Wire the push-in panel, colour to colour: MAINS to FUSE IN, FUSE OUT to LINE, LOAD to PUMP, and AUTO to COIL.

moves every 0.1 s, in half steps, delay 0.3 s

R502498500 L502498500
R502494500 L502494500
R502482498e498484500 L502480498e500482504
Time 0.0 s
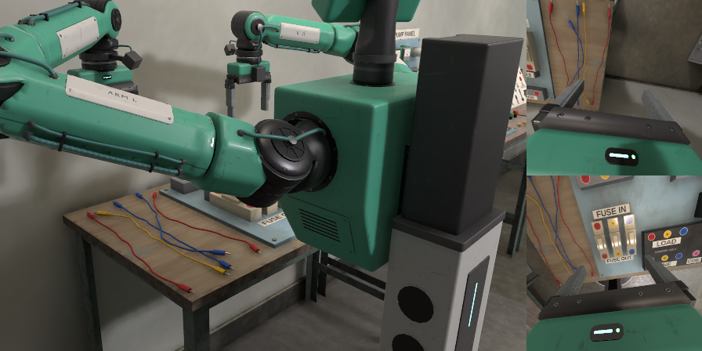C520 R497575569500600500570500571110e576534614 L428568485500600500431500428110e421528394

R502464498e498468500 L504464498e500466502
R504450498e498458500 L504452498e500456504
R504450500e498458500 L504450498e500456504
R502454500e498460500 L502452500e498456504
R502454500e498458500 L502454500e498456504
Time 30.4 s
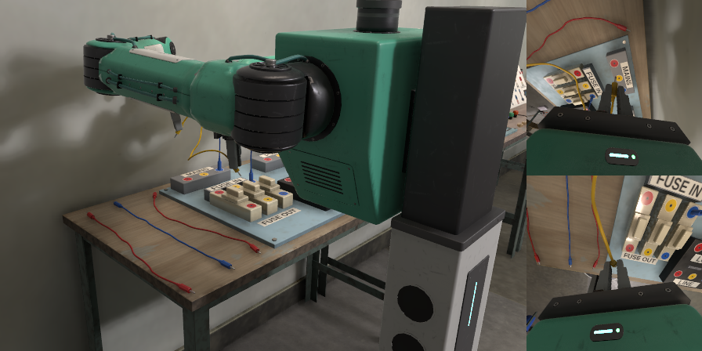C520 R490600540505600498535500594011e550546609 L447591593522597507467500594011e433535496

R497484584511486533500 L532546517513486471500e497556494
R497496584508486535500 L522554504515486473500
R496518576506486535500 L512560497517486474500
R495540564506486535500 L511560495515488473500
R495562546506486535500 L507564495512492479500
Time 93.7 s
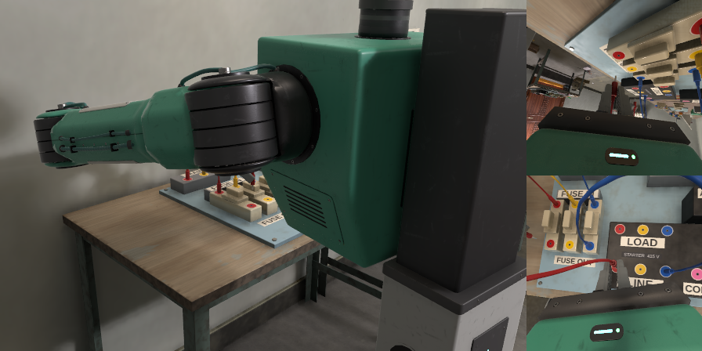C520 R546613573452583529552500586011e662545551 L500613546572570502497500600011e419562462

hold
hold
L498498498
R498496496 L496498498
hold
L498498496
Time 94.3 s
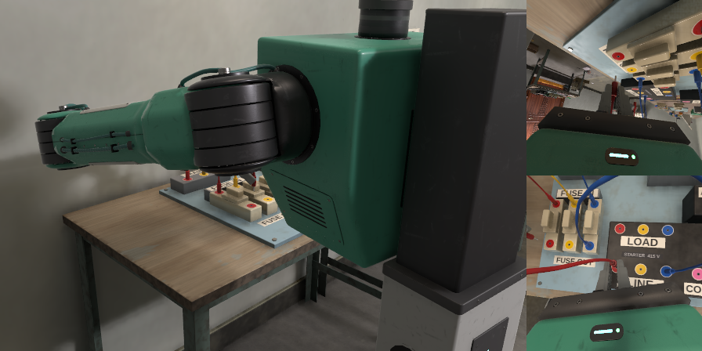C520 R546613573452583529552500586011e662545551 L500613546571570502497500600011e419563463

hold
hold
R502514496 L496514496
R504530496 L494530495
R502534496 L494534497
R500530496 L498528498
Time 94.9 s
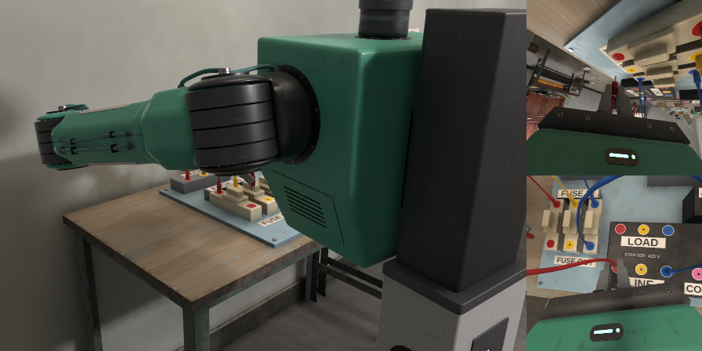C520 R546613572452583529552500586011e662545551 L499613546571570502497500600011e419563462

R500524498 L500522498
R500518498 L500516498500498500500
R498510496 L500510498
R498506496 L498508496
R500510498 L498510496
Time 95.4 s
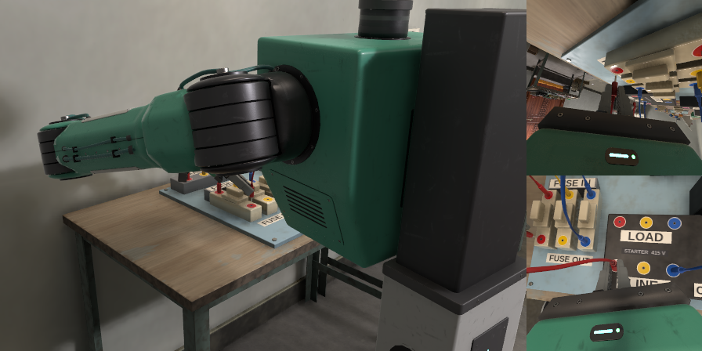C520 R546621572452583529552500586011e661547552 L498621546571570502498500600011e420567462

R500514498 L498514498e504502504
R500520498 L500518498
R500520498 L500518498
L500514498
hold
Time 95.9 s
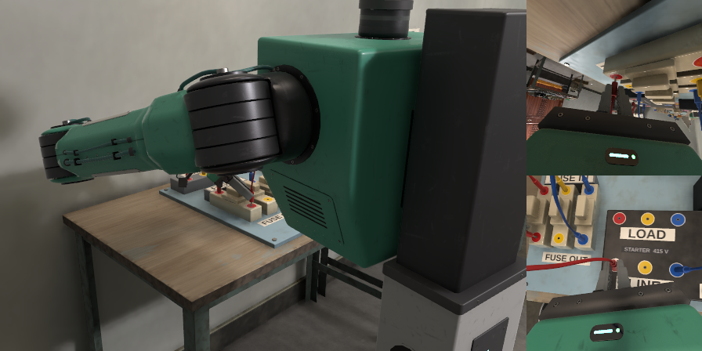C520 R546624572452582529552500586011e660548552 L498624546572570502497500600011e420569462

R498510498
hold
R498512498 L500508498
R498518498 L500514498
R498526498 L500520498
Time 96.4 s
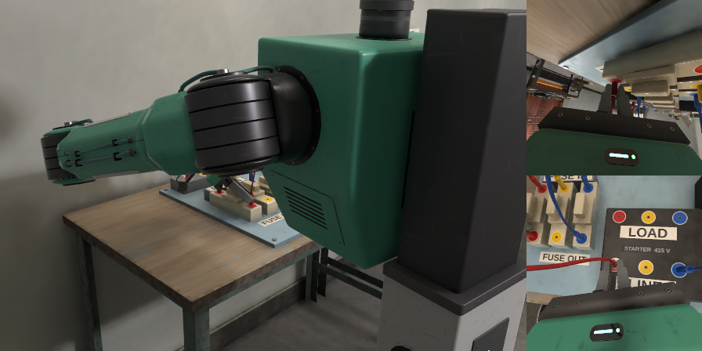C520 R546625572451582530552499586011e660549552 L498626546572569502497500600011e421570462

R498530498 L500524498
R498536498 L500528498
R498538496e485506512 L500532498
R500532496494500495500 L500530498
R500512496 L500516498
